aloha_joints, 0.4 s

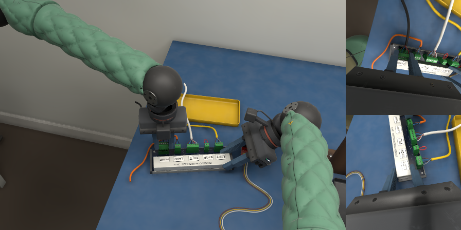R joints 100 2 -115 56 -26 92 65, 822 179 29, -66 26 -70, 36 93 1, 34. L joints 107 57 -106 118 96 -84 -53, 685 275 51, 1 0 -100, 93 -37 1, 25. Torso joints 474. Camera 496 -177 728, 28 59 -75, 91 -42 1
[1.869, 0.997, -1.846, 2.052, 1.681, -1.473, -0.923, 0.23, 1.737, 0.031, -2.007, 0.982, -0.450, 1.613, 1.142, 0.31, 0.474]

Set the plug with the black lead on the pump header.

[1.853, 0.994, -1.849, 2.050, 1.674, -1.466, -0.930, 0.00, 1.735, 0.032, -2.006, 0.981, -0.447, 1.613, 1.143, 0.01, 0.474]
